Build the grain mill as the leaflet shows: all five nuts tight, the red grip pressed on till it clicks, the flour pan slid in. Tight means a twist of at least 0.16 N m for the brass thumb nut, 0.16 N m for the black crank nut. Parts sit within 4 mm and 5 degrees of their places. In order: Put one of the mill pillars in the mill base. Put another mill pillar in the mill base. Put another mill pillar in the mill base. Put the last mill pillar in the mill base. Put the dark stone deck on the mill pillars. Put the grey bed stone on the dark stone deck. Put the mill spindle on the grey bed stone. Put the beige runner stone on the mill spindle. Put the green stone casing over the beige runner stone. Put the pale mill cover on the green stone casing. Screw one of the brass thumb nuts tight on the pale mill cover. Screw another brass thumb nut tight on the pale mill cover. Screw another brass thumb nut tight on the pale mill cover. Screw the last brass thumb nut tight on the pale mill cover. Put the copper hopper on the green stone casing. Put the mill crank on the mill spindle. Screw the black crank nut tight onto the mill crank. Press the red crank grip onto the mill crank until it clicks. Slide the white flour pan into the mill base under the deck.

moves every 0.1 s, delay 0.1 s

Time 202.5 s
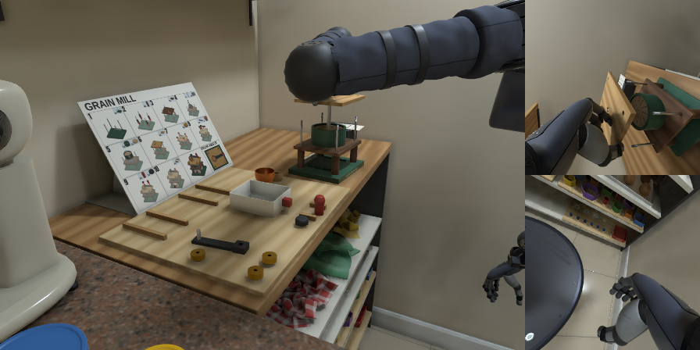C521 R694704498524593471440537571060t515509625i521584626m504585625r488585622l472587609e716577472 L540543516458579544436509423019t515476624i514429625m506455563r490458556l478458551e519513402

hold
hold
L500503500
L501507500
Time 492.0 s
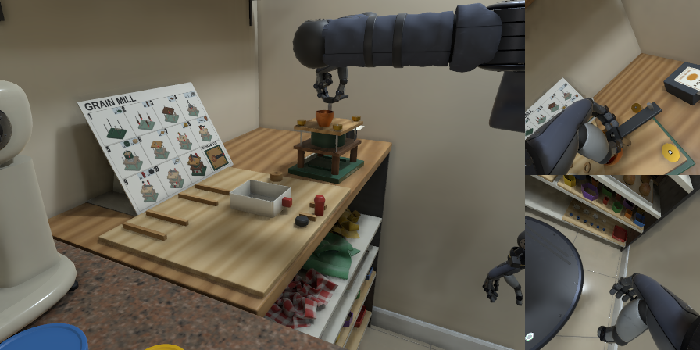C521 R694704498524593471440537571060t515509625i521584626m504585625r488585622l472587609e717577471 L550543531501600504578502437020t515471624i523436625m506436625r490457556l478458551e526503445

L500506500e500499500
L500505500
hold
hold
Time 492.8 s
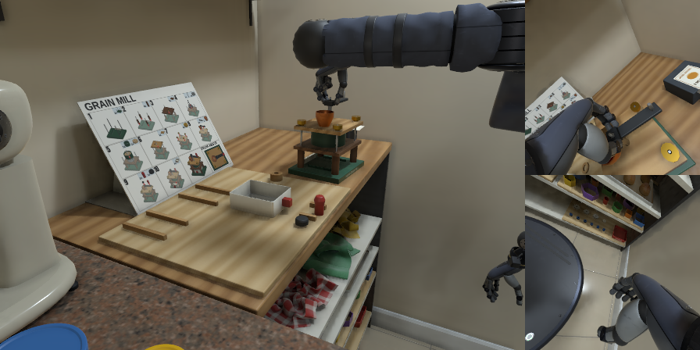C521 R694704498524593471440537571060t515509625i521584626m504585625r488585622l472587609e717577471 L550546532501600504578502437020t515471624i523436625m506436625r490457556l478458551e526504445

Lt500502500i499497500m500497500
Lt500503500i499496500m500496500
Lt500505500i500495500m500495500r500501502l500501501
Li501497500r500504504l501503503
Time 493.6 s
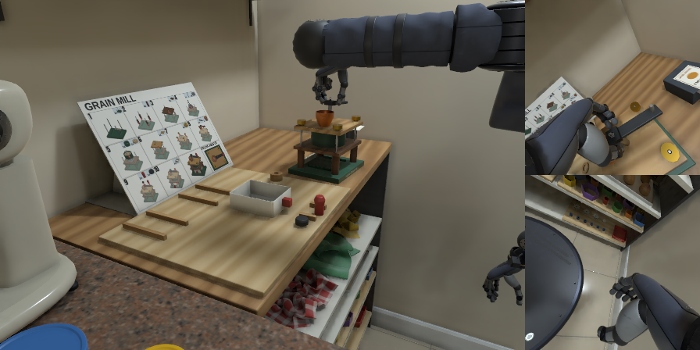C521 R694704498524593471440537571060t515509625i521584626m504585625r488585622l472587609e717577471 L550546532501600504578502437034t515478624i523429625m506429625r490459560l478460554e526504445

hold
L500495499r500500502
L500487499
L498477496500501500500t500501500i500499500m500499500r500501501
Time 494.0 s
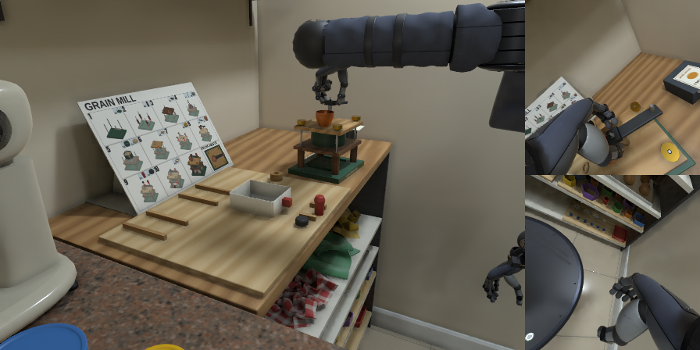C521 R694704498524593471440537571060t515509625i521584626m504585625r488585622l472587609e717577471 L550545531501600504578502437034t515478624i523429625m506429625r490459564l478461559e526503445

L493470489r500501501
L486479478499502500500t500502500i500498500m500498500
L480501468499504500500
L476520462499504500500t500502500i500498500m500498500e485509452
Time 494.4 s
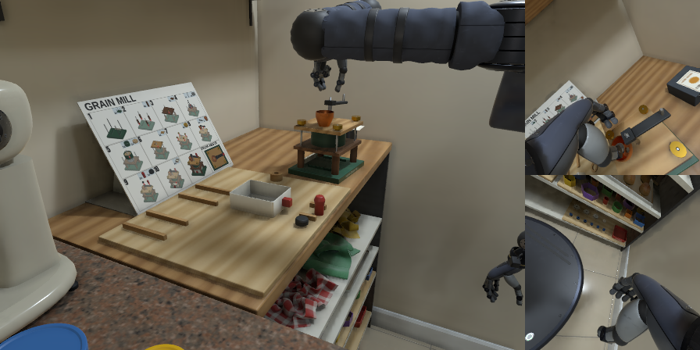C521 R694704498524593471440537571060t515509625i521584626m504585625r488585622l472587609e717577471 L548535528501600505577502436035t515478624i523428625m506428625r490460566l478461559e523499440

L476528461500503500500
L477529461
L479528461499500500500
L480525459499497500500t500501500i500499500m500499500
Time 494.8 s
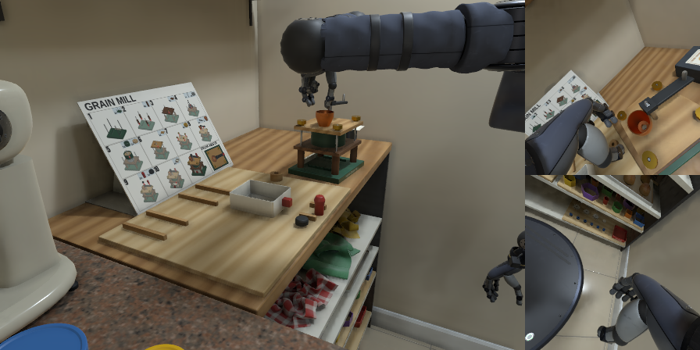C521 R694704498524593471440537571060t515509625i521584626m504585625r488585622l472587609e716577472 L537545510501600504574502432039t515480624i523426625m506426625r490460566l478461559e518504419

L480523458499495500500
L481522456499493500500e504502454
L481520455499491500500e507500456
L483518455500491500500e510499456
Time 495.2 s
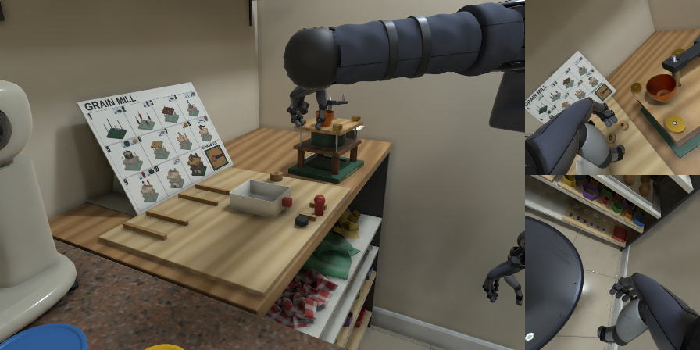C521 R694704498524593471440537571060t515509625i521584626m504585625r488585622l472587609e716577472 L528556491500600503578501437041t515481624i523425625m506425625r490460566l478461559e519508398

L485519454499491500500
L486518453499492500500
L488517452499493500500
L491517451
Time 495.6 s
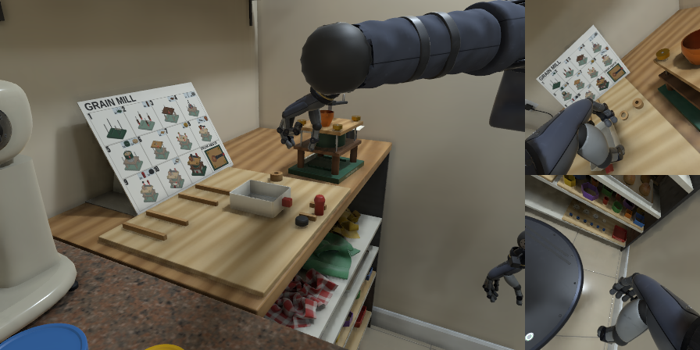C521 R694704498524593471440537571060t515509625i521584626m504585625r488585622l472587609e716577472 L521564471500600502586501448041t515481624i523425625m506425625r490460566l478461559e524507378

L494517451499498500500
L497518451
L500520452499501500500
L501524457499502500500
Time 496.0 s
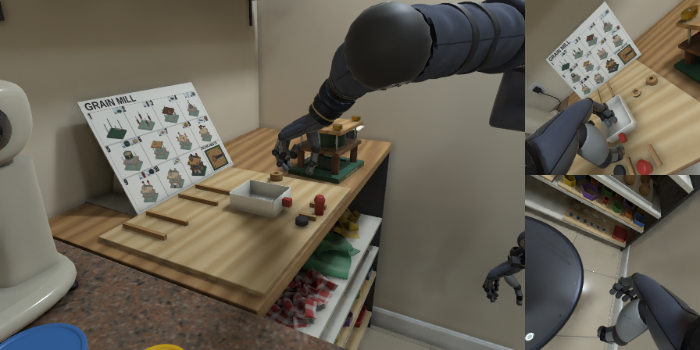C521 R694704498524593471440537571060t515509625i521584626m504585625r488585622l472587609e716577472 L518572450500600501588501452041t515481624i523425625m506425625r490460566l478461559e535502359

L501530464e519491479
L500530476
L499523489
L500515496
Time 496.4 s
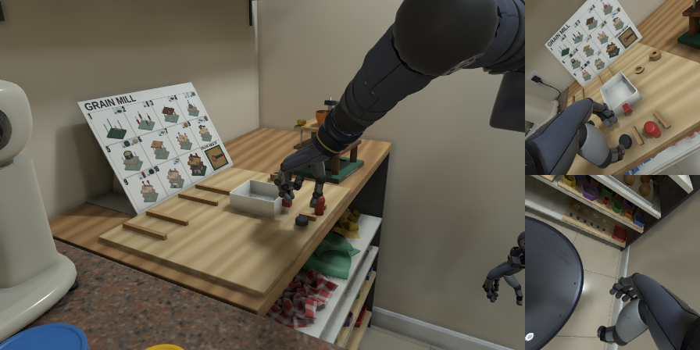C521 R694704498524593472440537571060t515509625i521584626m504585625r488585622l472587609e717577472 L519583434500600500587500450041t515481624i523425625m506425625r490460566l478461559e544498350

hold
hold
L500500500
hold
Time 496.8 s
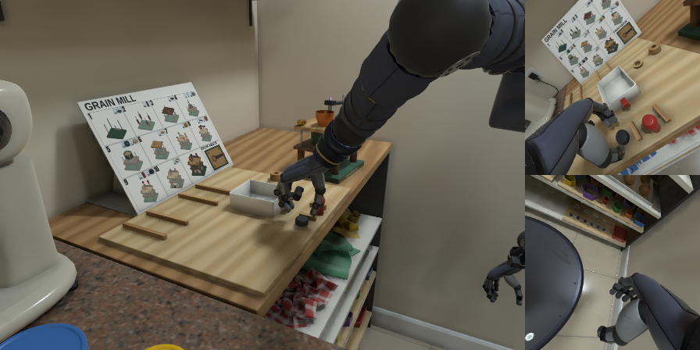C521 R694704498524593471440537571060t515509625i521584626m504585625r488585622l472587609e716577472 L519587433500600500587500450041t515481624i523425625m506425625r490460566l478461559e543498351

L500504501
L501509502
L501513502
L501513501
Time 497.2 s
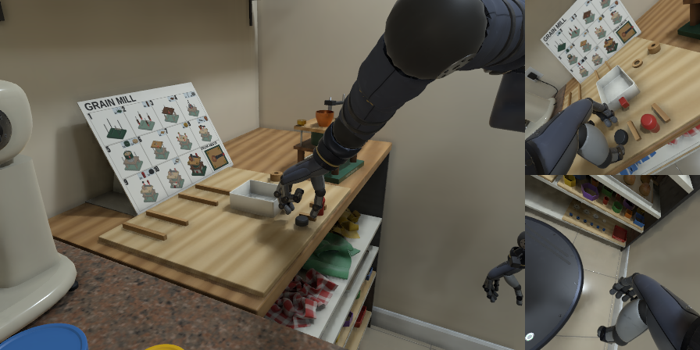C521 R694704498524593471440537571060t515509625i521584626m504585625r488585622l472587609e716577472 L519589433500600500587500450041t515481624i523425625m506425625r490460566l478461559e542499352

L500510501
hold
hold
hold
